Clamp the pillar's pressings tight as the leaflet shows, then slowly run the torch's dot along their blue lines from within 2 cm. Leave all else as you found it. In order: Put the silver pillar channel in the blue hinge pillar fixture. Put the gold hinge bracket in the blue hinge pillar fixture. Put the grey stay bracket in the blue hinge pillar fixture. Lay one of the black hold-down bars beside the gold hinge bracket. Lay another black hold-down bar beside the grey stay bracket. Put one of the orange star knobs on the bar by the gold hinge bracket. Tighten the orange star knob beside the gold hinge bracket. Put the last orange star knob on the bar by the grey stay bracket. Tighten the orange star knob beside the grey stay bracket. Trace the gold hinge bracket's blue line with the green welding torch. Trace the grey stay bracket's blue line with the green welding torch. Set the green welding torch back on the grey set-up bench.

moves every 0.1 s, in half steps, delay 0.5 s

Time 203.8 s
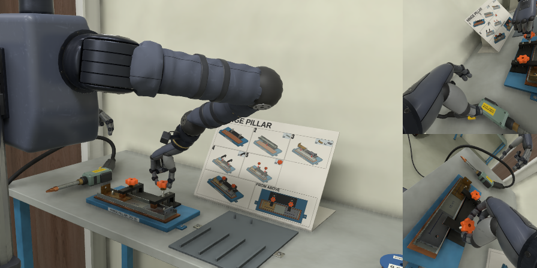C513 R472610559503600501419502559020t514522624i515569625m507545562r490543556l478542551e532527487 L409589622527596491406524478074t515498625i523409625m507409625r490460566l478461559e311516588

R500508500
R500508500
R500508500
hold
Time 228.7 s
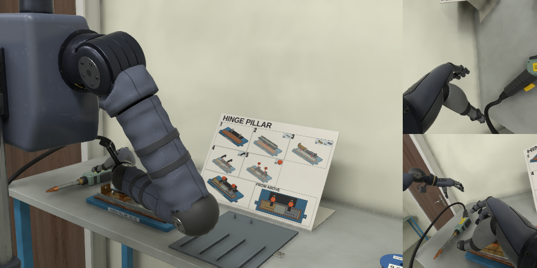C513 R430594562428534561552468579051t515502624i515592626m506543574r490540566l478540559e498585449 L413582649500582557400500500096t515512623i521394624m504393625r488393622l472396602e319546587

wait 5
L500516500t500492501i500506501m500504500r500503500l500503502
L500534500t500484501i500517501m500512500r500512500l500509505
L501548498t500485501m500512500l500509505
L500554500t500487500i500513500m500512500r500511500l500509504
L500556500t500494500m500512500r500511500l500510503
L500558500t500498500i500502500m500506500r500510500l500506502
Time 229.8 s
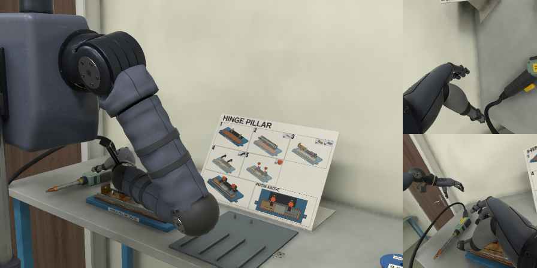C513 R430594562428534561552468579051t515502624i515592626m506543574r490540566l478540559e498585449 L413583649500582557400500500096t515510623i521396624m504394625r488394622l472396603e319546587

L501558498t500490500i500506500m500501500r500507500l500504500
L501558498t500497500i500502500m500503500r500502500l500498499
L500558500t500495500i500504500m500503500r500501500l499499499
L500554500t500502500i500499500m500504500l499498499
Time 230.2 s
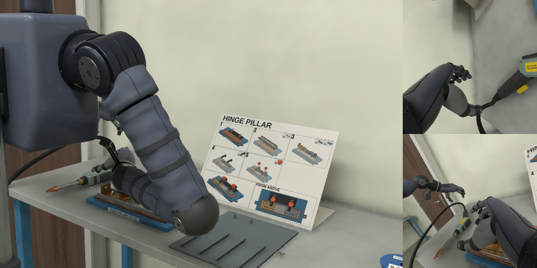C513 R430594562428534561552468579051t515502624i515592626m506543574r490540566l478540559e498585449 L413595649500582557400500500066t515493624i521414625m504410625r488409622l473410609e320551584

L500544500l499497499
L500532500
L501518498
hold
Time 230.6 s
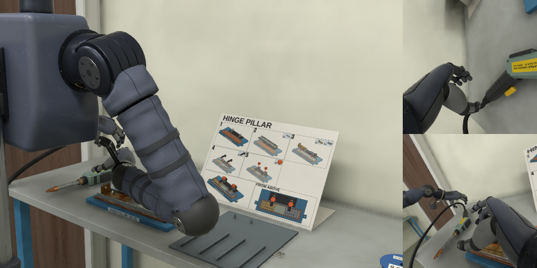C513 R430594562428534561552468579051t515502624i515592626m506543574r490540566l478540559e498585449 L413608649500582557400500500057t515488624i521418625m504415625r488415622l474417611e322557582

hold
L495512502500502500500
L492528503
L495538502
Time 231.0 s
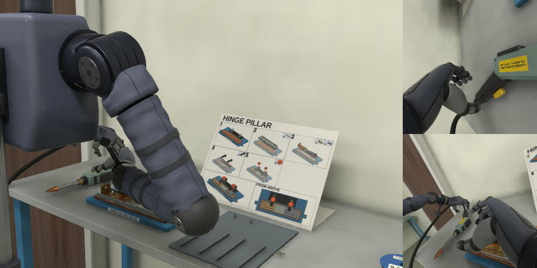C513 R430594562428534561552468579051t515502624i515592626m506543574r490540566l478540559e498585449 L413615649500582557400500500057t515489624i521417625m504417625r488416622l473418611e324560581

L500540500
L501536498
L500528500
L500516500
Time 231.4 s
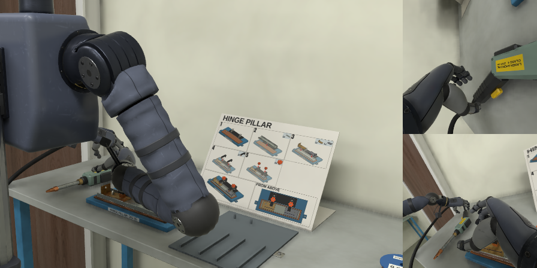C513 R430594562428534561552468579051t515502624i515592626m506543574r490540566l478540559e498585449 L413618649500582557400500501057t515489624i521417625m504417625r488416622l473418611e324561580

hold
hold
Lt500496500i500505500m500504500r500504500l499496498
Lt500495500m500505500r500505500l499497498
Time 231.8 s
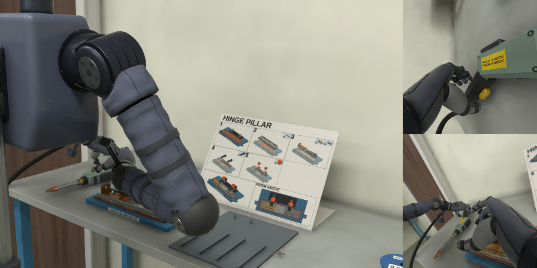C513 R430594562428534561552468579051t515502624i515592626m506543574r490540566l478540559e498585449 L412626649501582557400500501057t515489624i521417625m504417625r488416622l473418611e326564579

Li500505500m500505500r500505500l499497498
Lt500496500i500505500m500505500r500505500l499497498
Lt500496500i500505500m500505500r500505500l499496498
Lt500496500i500504500m500505500r500505500l499496498
Lt500496500i500504500m500505500r500506500l499492498
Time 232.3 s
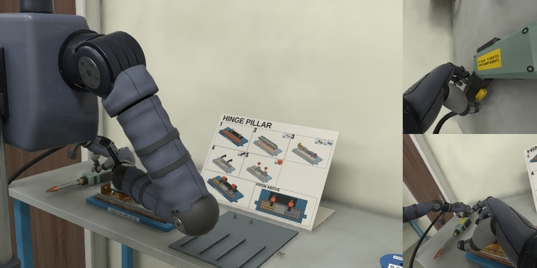C513 R430594562428534561552468579051t515502624i515592626m506543574r490540566l478540559e498585449 L412626649501582557400500501051t515486624i521420625m504420625r488419622l473418611e326564579

Lt500496500i500504500m500505500r500506500l499492498
Lt500496500i500504500m500505500r500506500
Lt500496500i500504500m500501500r500506500
Lt500501500i500504500m500499500r500501500
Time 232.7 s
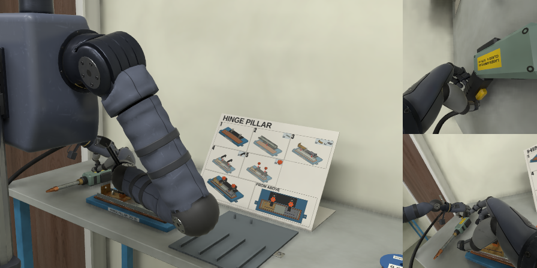C513 R430594562428534561552468579051t515502624i515592626m506543574r490540566l478540559e498585449 L412626649501582557400500501041t515482624i521426625m504426625r488425622l473418611e326564579

Lt500498499i499500500m500501499r500502499
Lt501486497i500505499m500505499r500503499
Lt502474493i500510497m500508498r500504499l500501500
Lt503468489i500515495m500509497r500504499
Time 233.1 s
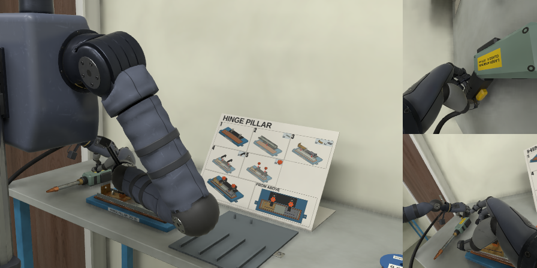C513 R430594562428534561552468579051t515502624i515592626m506543574r490540566l478540559e498585449 L413626649501582557400500501034t515479625i521430625m504430626r488431622l472410609e326564579

Lt503469490r500505499l500501500
Li499515496m500509497l500502501
hold
hold
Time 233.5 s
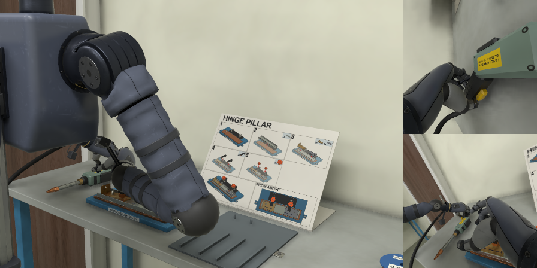C513 R430594562428534561552468579051t515502624i515592626m506543574r490540566l478540559e498585449 L412626649501582557400500501031t515477624i521432625m504432625r487432622l472411609e326564579

L503490499505500496500l500499500
L501480498508500493500
L501466498514498489500
R501498498502500501500 L499456497518498487500
L499444493520500483500e476510463
